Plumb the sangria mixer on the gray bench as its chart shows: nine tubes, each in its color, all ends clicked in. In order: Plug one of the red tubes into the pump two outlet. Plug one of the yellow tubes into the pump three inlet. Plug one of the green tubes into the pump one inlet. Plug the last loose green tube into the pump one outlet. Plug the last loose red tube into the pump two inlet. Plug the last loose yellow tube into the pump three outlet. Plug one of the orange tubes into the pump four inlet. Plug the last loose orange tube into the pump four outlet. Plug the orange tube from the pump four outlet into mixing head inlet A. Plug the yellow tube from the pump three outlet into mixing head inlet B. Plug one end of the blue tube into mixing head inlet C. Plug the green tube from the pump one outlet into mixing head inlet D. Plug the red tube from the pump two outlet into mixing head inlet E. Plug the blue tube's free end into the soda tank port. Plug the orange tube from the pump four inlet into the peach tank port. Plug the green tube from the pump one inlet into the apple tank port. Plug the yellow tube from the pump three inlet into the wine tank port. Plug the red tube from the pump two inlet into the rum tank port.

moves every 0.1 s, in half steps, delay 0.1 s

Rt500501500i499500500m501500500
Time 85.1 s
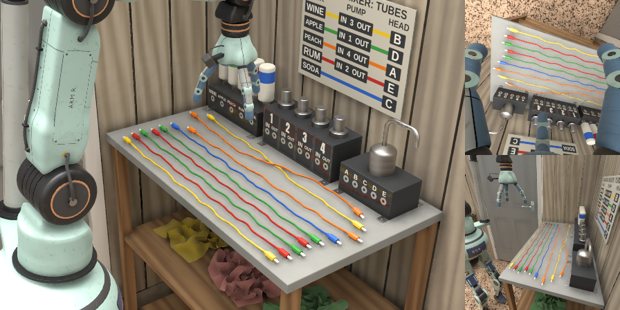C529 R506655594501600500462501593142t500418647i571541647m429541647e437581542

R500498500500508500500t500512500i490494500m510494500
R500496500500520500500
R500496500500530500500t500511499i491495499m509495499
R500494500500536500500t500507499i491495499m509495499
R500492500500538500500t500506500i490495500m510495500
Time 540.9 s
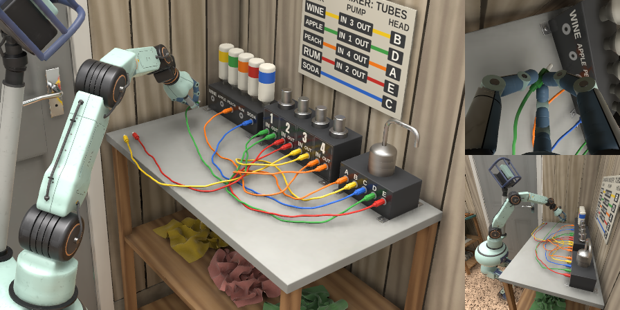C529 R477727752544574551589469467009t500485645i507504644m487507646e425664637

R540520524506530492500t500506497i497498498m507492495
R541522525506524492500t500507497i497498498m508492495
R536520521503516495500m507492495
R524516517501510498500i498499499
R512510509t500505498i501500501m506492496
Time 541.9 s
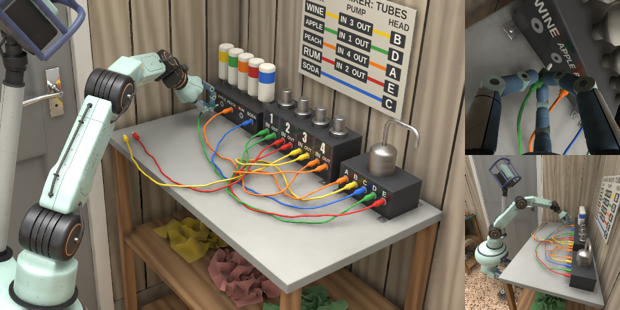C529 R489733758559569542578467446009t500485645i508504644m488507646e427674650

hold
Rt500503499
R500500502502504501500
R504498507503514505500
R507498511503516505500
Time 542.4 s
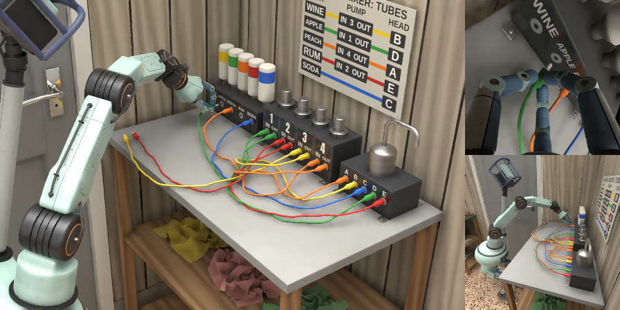C529 R489733758559569542577468445011t500485646i509505644m487508646e427674650

R511500512
R512500507505502505500
R513500503515500511500
R513500501522500513500
R511500502524500515500
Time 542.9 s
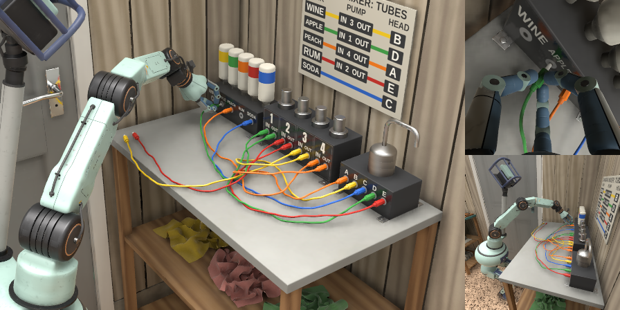C529 R492732761556570544575479437011t500485646i509505644m487508646e429677652

R507500503
R503500505491500496500
R500500508474500484500i499500500m503495498
R498502511468500477500t500504499i498499499m505495498
R500502508468500477500t500505498i497498498m506494497
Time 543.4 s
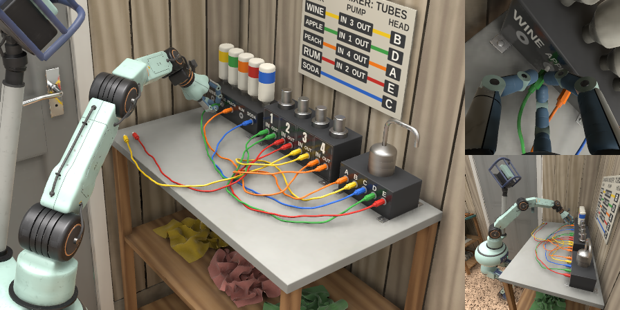C529 R493732762558571541575475438011t500485646i509505644m486507646e429678653

R500502508468500477500i497498498m508494496
R501502506480500484500t500506497i496498498m509494495
R505500503504502501500t500507497i496498498m510493494
R508498498522502513500
R507500496522500515500i498499499
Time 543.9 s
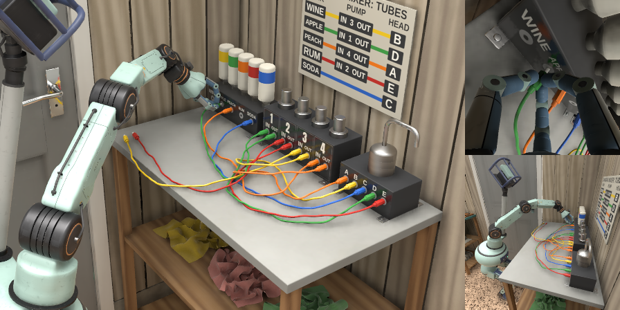C529 R493732763564570532571461442008t500485645i505503642m487507646e427686660

R506502499515500511500
hold
hold
hold
R502502500514500509500
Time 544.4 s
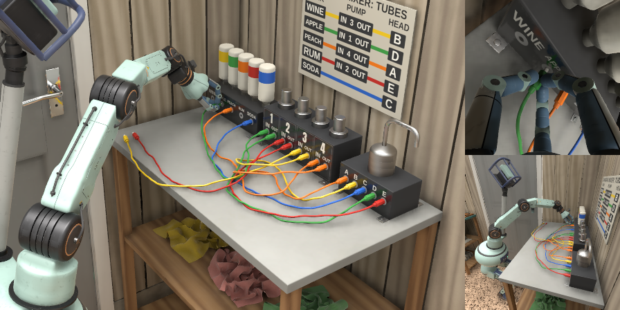C529 R494732762560570538574471439007t500485645i505503642m487507646e429681656

R503502497522500515500
R501500498505500505500
R499500504481500488500t500505497i500499500m507494496
R496502507470500478500t500504498i501500501m505494497
R497502505473500480500t500505497i501499500m506493496
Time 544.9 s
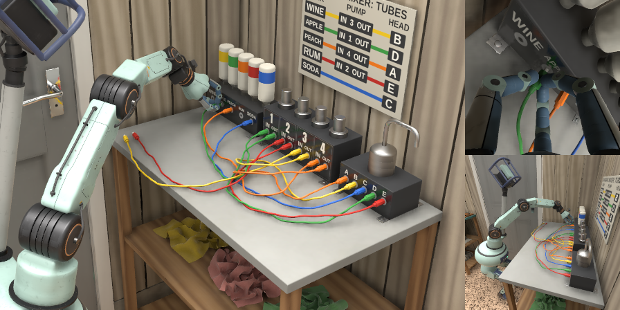C529 R494732762560570538574470439007t500485645i505503642m487508646e429680655

R500502502493500496500t500506497i499499499m507492495
R504500499515500511500t500507497m508492495
R503500497517500512500
Rt500506497i499500500m507493496
Rt500505498i500500501m505494497
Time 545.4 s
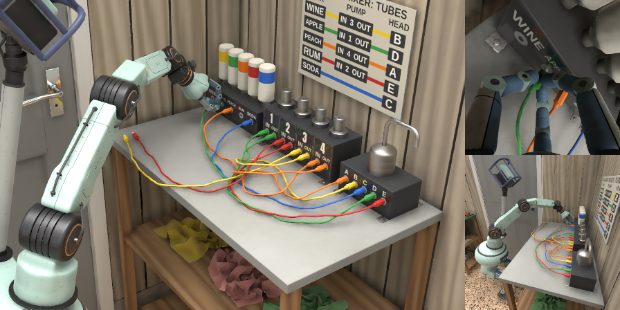C529 R494732762560570539574471439007t500485645i505503642m487507646e429682656

Ri501500501
Rt500504498i500500501m504495497
R500500500t500501499i500500499m502498499
R498500499t500499500i501501500m499500500
R495500497500498498500t500499500m499501500
R491500496497496497500t500499500i501501500m499500500
R486500493497492497500
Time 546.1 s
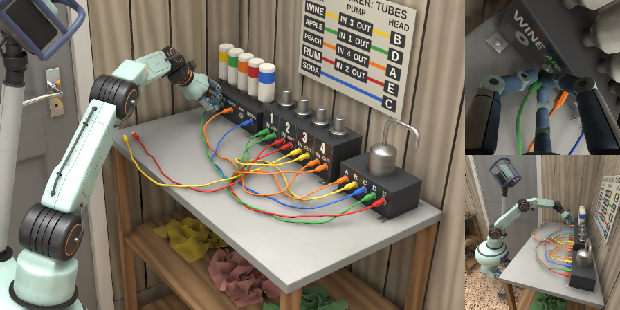C529 R494732762560570539574471439009t500484645i506503642m487508646e429681655

R483500490497490495500
R482498486494490493500t500501500
R483500488494490493500i503501501
Rt500499501i506503503m499500500
Rt500498501i507504504
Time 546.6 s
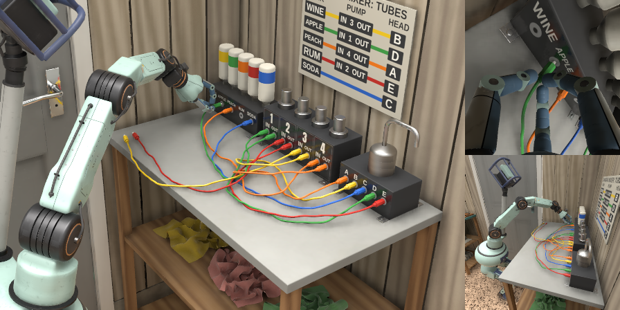C529 R489732760560568541577464447011t500484645i507504642m486508646e427675651

R500500500500500500500i506504503m499501500
Ri504503502
Rt500499500i503502501
hold
hold
Rt500504500i497498500m504497500
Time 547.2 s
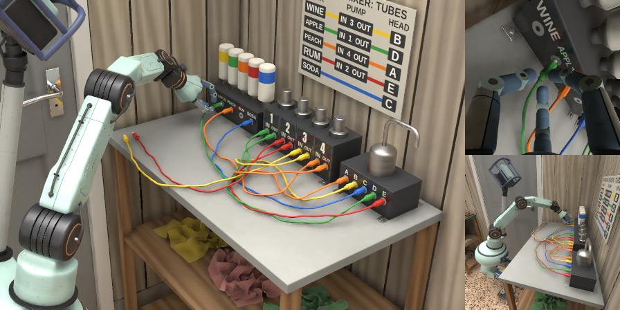C529 R489732759560568542577463448019t500482646i515509646m485509646e427675651

hold
R498500499t500504500i496498500
Rt500504500i496498500m504498500
R500500500t500504500i496498500m504498500
Rt500504500i496498500m504498500
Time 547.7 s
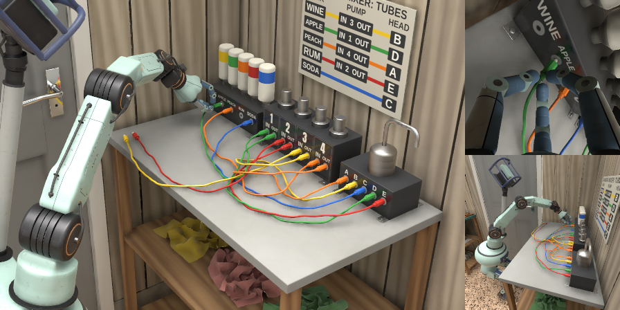C529 R488732759560568542577463448009t500487646i511507646m489506647e427675650

Rt500504500i496497500m505497500
Rt500504500i496497500m505497500
Rt500504500i496497500m505497499
Rt500505500i496497500m506496499
Rt500505500i495497500m507496499
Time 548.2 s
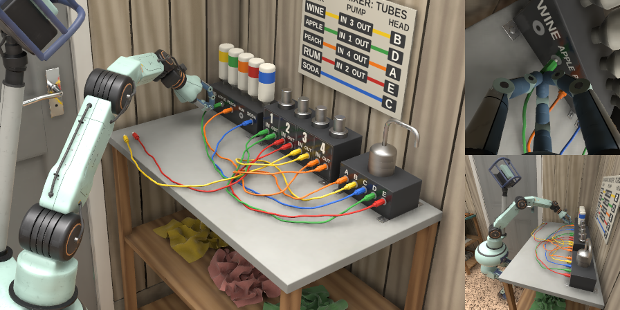C529 R488732759560568541577463448000t500492647i507504647m493504648e427675650

Rt500506500i494496499
Rt500505498i496498497m505497497
Rt500510495i488493493m513493492
Ri487492492
R502500501502500501500t500510495m513492493
R504500501507500504500t500511495i486491492m514492492
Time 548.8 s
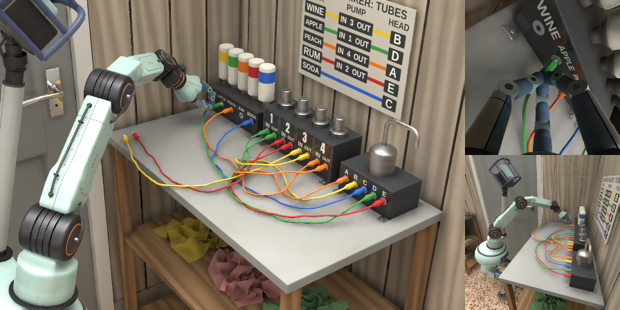C529 R488732759560568541577463448000t500494648i506504648m494503649e427675650

R507500503508500506500t500512494i485491491m516491491
R512500506507500504500i484490490m517490489
R514498509t500514492i483490489m518489488
R517498510500500500500i482489488m520489487
R516498515490500494500t500516491m521488486
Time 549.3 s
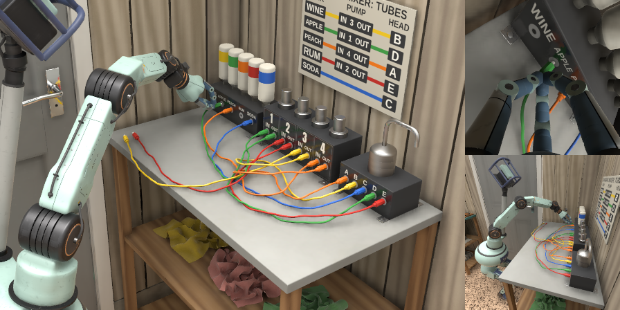C529 R489732760558568545578469446000t500494648i505504648m493504650e428674649

R514500517483500488500t500517491i481488487m523488485
R515502519479500482500t500518490i480488486m524488484
R512502516482500484500t500519489i480487485m526487483
R513504511497498495500t500517491i483489488m523489486
R514504507514498507500t500512494i488492492m518492490
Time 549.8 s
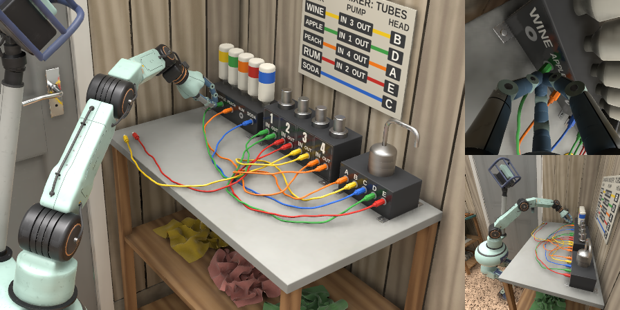C529 R491730761563569536575456451000t500493648i504503648m491502650e427681657

R508502500516500509500t500510495i491493494m516494491
R500502498512500506500
R498502499507500503500
hold
Ri489492493m515493492
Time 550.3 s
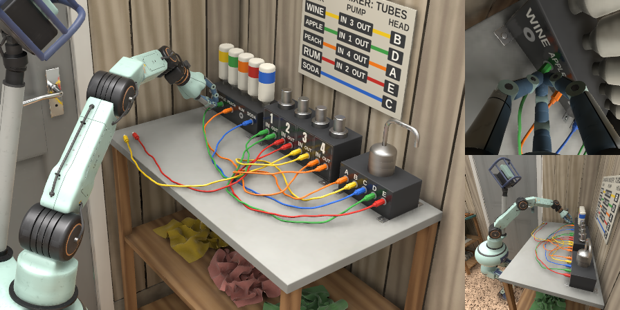C529 R491730761560568541577463448000t500494648i504505648m492503650e428677653

Rt500511495i488491493m516492491
R500500500i488491492m517492490
R498500499t500505496i494494494m510495493
R497498497t500493498i505501497m498502496
R493494496t500484499i513505498m490507497
R490492494i513506499m489507498
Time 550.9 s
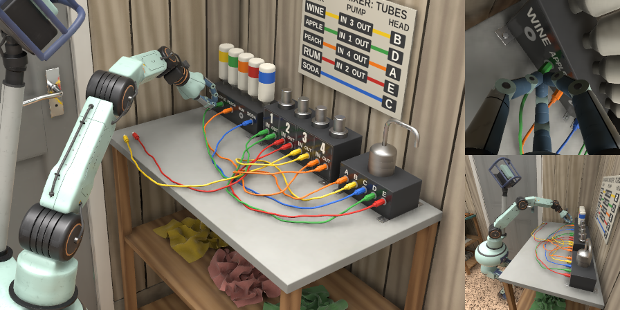C529 R491730760560568541577463448001t500492647i507505646m492504647e428676652

R485486489t500490500
R480482486500498500500
R480478486500492500500
R480476486500484500500
R475470479500476500500
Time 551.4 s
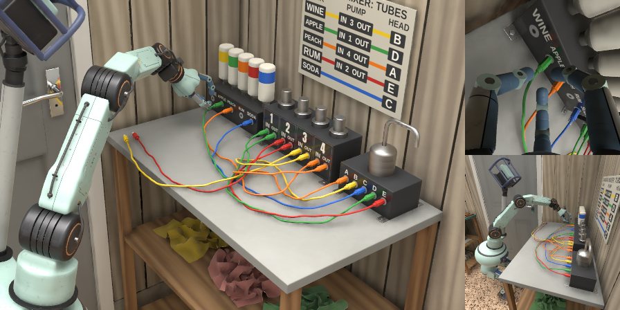C529 R486725758559568544579463451026t500479646i518511646m481510646e426672648

R466464469500470500500
R454462459500466502500
R444466453500464502500
R436470445498462500500
R433478440498462500500
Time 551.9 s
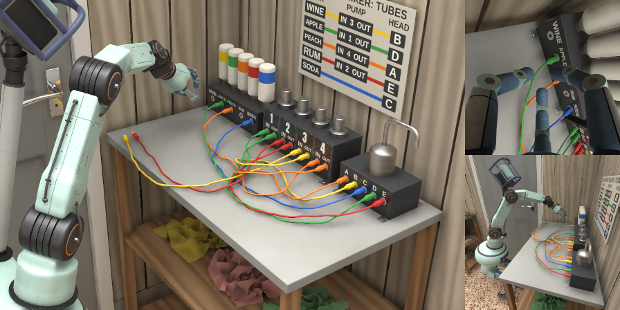C529 R473716748543568560590463477026t500479646i518511646m481510646e423659630

R427486435499464502500
R425494433499464502500
R427504435499464502500
R432510438500466502500
R440516446500470502500
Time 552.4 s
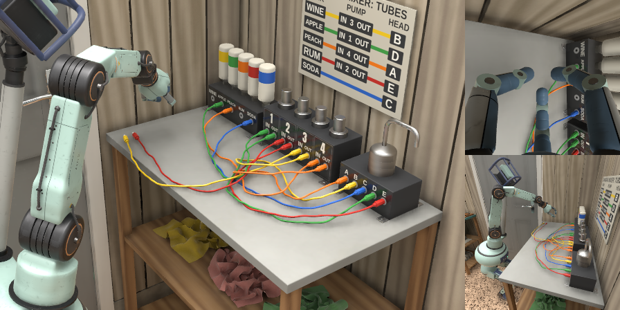C529 R455714733523568570593463505026t500479646i518511646m481510646e418650607

R446520451498472500500
R450522454498474500500
R454524459499476502500
R455526465499476502500
R457530467498476500500
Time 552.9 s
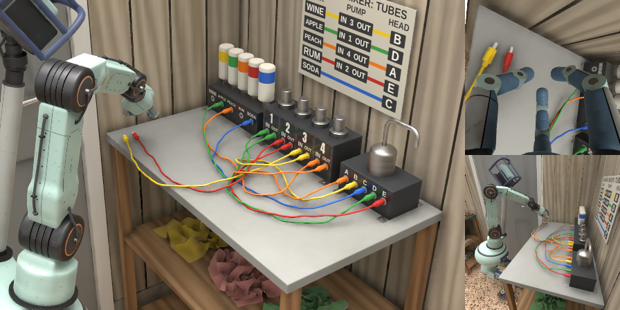C529 R439720718504568573588463530026t500479646i518511646m481510646e414647594

R462536470500476500500
R464540478500474500500
R471542488500476500500
R478542495500480500500
R486536501500484500500
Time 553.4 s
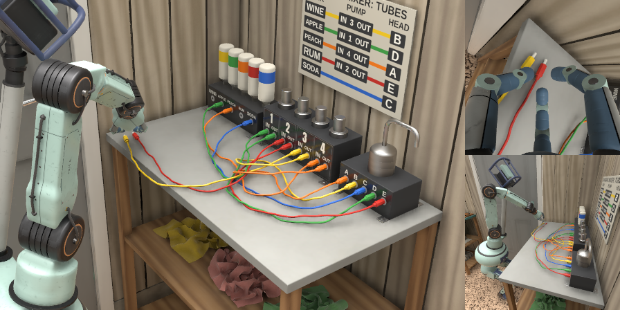C529 R429729712489568573580463547026t500479646i518511646m481510646e413647593

R491530506498488500500
R497516505
hold
hold
hold
R498502509
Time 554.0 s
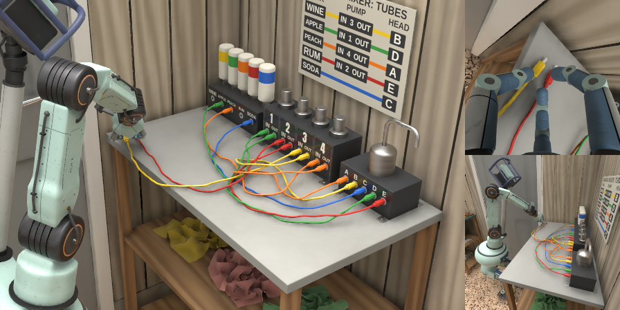C529 R427735713483568571576463554026t500479646i518511646m481510646e414648597

R494506520
R493512522
R494516518
R498516511
R499518506
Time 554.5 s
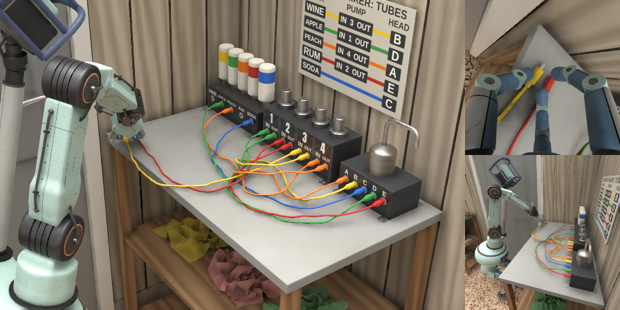C529 R426738717483569571576463554026t500479646i518511646m481510646e416648602

R500518502
R500516500
hold
R500504500
hold
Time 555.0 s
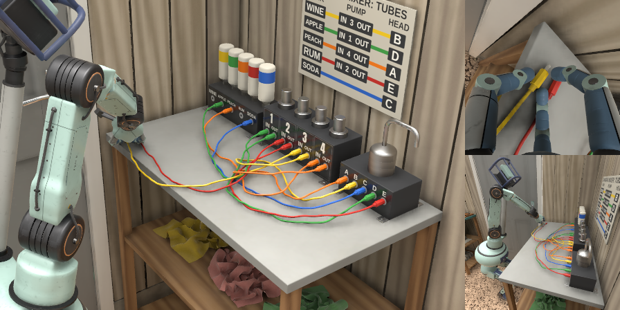C529 R426741718483568571576463554026t500479646i518511646m481510646e417649604

hold
R500504500t500509500i492495500m508495500
R500506500t500502500i496498499m504498499
R500508500t500505498i492495496m508495496
R500506500t500507496i490494494m511494494
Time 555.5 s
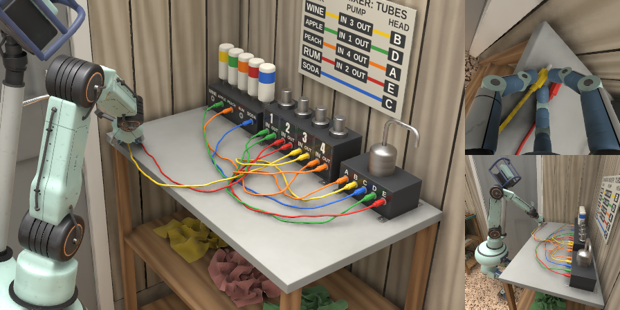C529 R426742718483568571576463553016t500485646i514508646m486509646e417649604

R500506500m510494495
R502506500t500506498i494497498
Ri497499500m507492496
R502506501500500500500
R500504502i498498499
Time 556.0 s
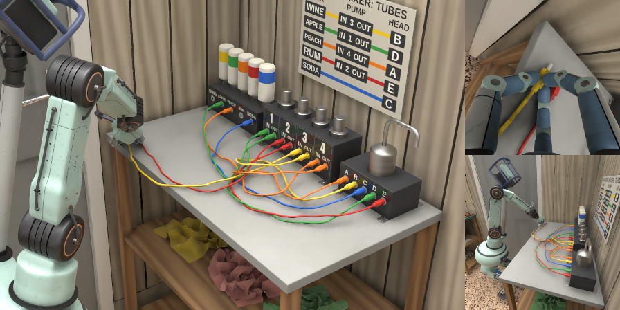C529 R426742718483568571576463553008t500487644i507504643m488509645e417649605

R500502502
R500494500
R500484500
R500470500t500504498i500501500m506493496
R500464500t500503499i502502501m504494497
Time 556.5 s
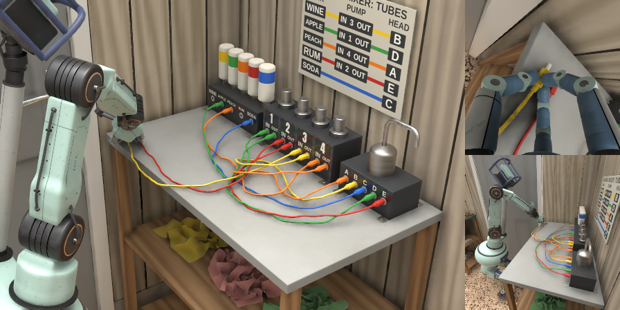C529 R426740718483568571576463553008t500486645i507503642m488509645e417649604

R500468500m504493497
R500478500t500502499i503502502m502494498
R500488500m501496499
Rt500502499
hold
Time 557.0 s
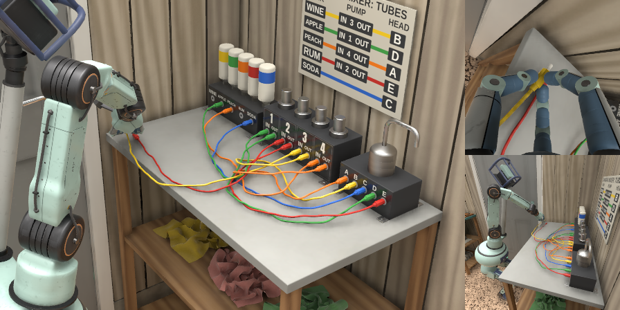C529 R426734718483568571576463553011t500485646i510506644m487508646e416648600

hold
R500492500499504502500
R500484502499512504500
R503476505499518506500
R508474506498522509500
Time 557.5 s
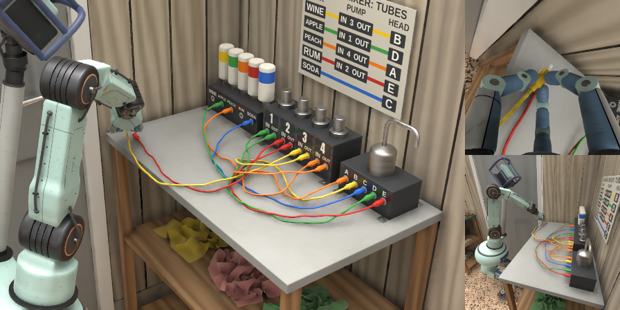C529 R426731718486568572580465549012t500485646i510506644m487508646e415648599

R513472511496526511500
R519470518499528513500
R526470525499530515500
R534472531500532516500
R540474538500534516500
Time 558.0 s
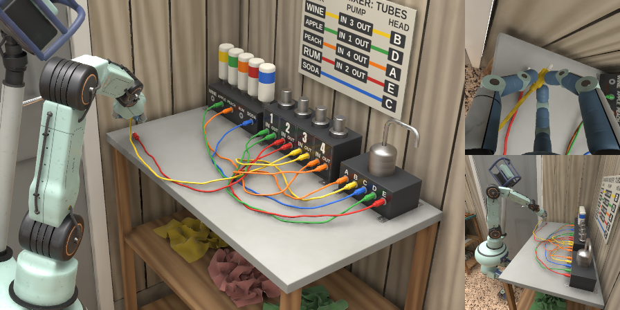C529 R432723723496568573593476527012t500485646i510506644m487508646e415648598

R547478544502534516500
R553482551504534518500
R558486554504534518500
R561494560505534513500t500504498i499499499m504496497
R564500563505534511500t500505498i498498499m505495497
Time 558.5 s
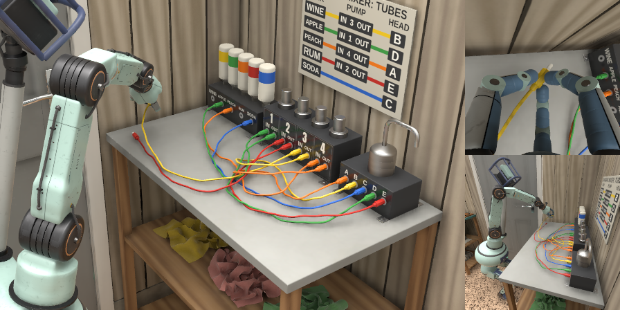C529 R446718736508567574600492496012t500485646i510506644m487508646e418650608

R562506562505534511500i497498498m506495497
R559512558506534509500t500506497i496498498m506494496
R557518559505534505500t500507497i496498498m507493496
R556524557503532503500
R559530560503534503500m508492495
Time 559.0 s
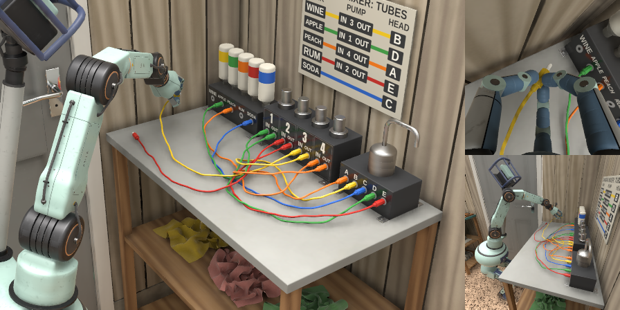C529 R461721751524566571595500468008t500486645i507504642m488508645e423657625

R562538562503534503500
R559540558502532501500
R550534548504528501500
R539526534504520501500
R525520521502512500500t500507497i499500500
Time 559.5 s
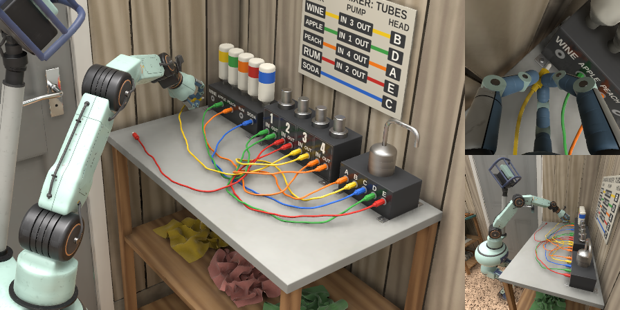C529 R479731767542565563581505441007t500486645i506503642m488508645e427670645

R512510509502506500500t500506498i501500501m506492496
Rt500504498i503501502m504493497
hold
R500500500t500503498i504502502m502494498
Rt500503499i502502501m502495499
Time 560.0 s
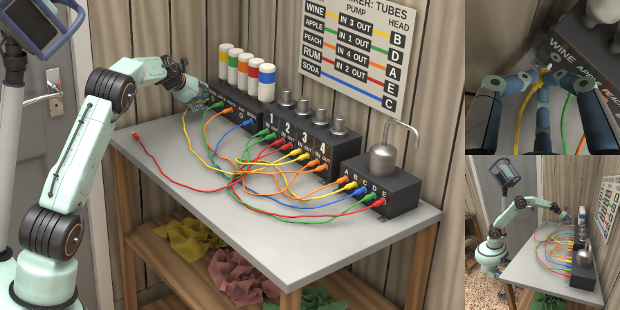C529 R481732769544565562578506438009t500485645i508504644m488508646e428673648

hold
hold
hold
hold
hold
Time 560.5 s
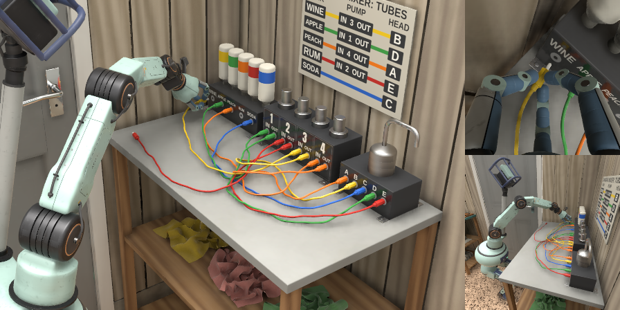C529 R481732769544565562578506438011t500485646i510506645m487508646e428673648

hold
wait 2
R503502505504508501500
R509502510508514500500
R511502510506510501500
R510502508500504500500
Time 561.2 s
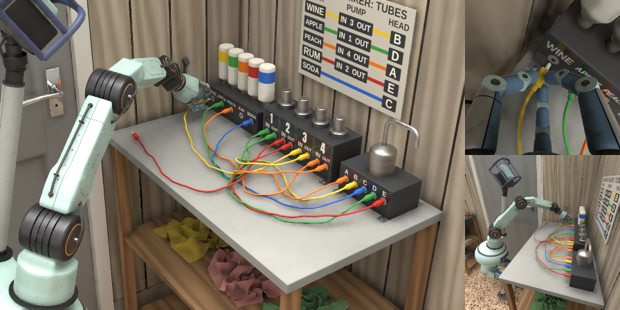C529 R482733770548563561575508434011t500485646i510506645m487508646e428674650

R510500508493502496500
R508498508488500491500
R504498507485500489500
R503498505488500491500
R505502503505500503500
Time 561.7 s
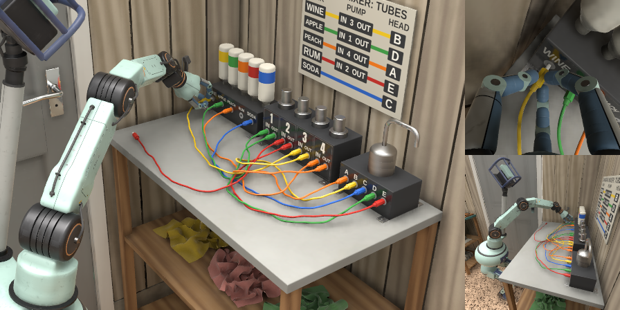C529 R484733772552565556574499433011t500485646i510506645m487508646e428679654

R508502500522500515500i499499499m504495497
R509502496532500521500t500504498i498499499m505495496
R508502498529500520500t500505498m507494496
R504500501507500504500t500504498m505495497
R499500504481500488500t500505498i499499499m506494497
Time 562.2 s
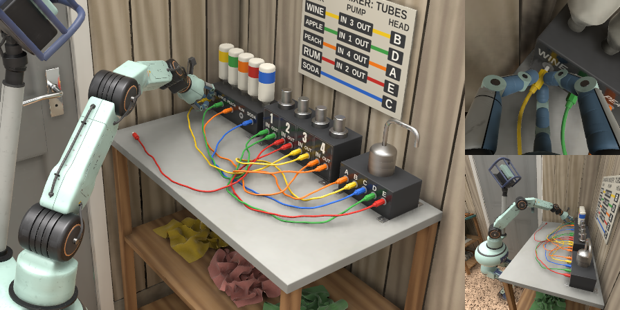C529 R486733772544560567573519434010t500485646i508505644m487508646e430676650

R497500507470500478500i498499499m507494496
R499498506473500480500t500506497i497498498m508493495
R503500503495500497500t500507497i496498498m510492494
R506502499517502512500
R507502496529502520500i498499499
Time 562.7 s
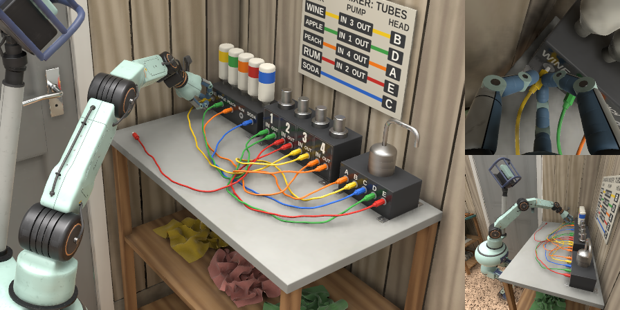C529 R485733772550564558574502433008t500486645i506503642m487508646e428679654

R506502499529500520500
R504502501507500504500
R501500506481500488500
R500500508469500481500
R499500506473500482500
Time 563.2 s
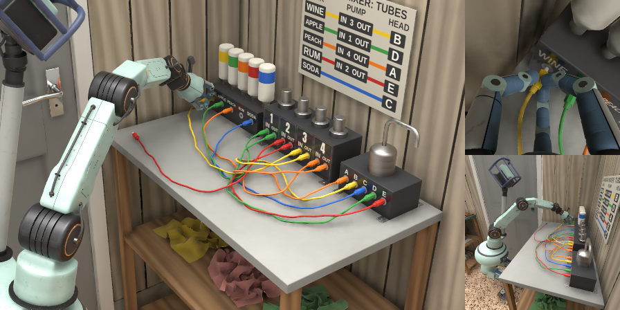C529 R486733772547562562574511433007t500486645i506503642m488508645e429677652

R500502502495500495500
R504504499517500510500
R505502497522500515500t500506497i501500501m508493495
R504502499517500512500t500507496i500499500m509492494
R504502501510500508500
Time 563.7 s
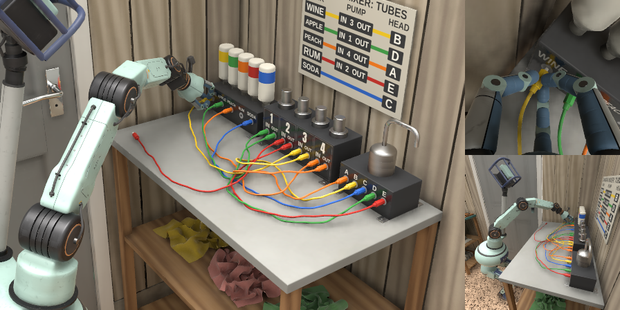C529 R486733772548562562574510433007t500486645i506503642m488508645e429678652

Rm508492495
Rt500507497i499500500
R500502502
hold
hold
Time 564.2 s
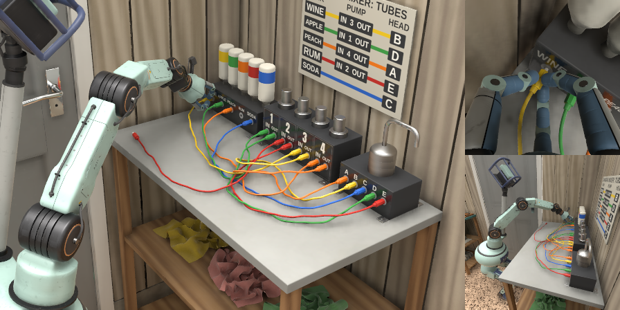C529 R486733772546561565573515434008t500486645i506503642m488508645e430677651

R500500500t500505498m506494496
R498500499t500502499i499500500m502498499
R496500499497498497500t500499500i501501500m499500500
R493500497492496494500t500499500m499500500
R488498493487492489500
R483496490482488484500
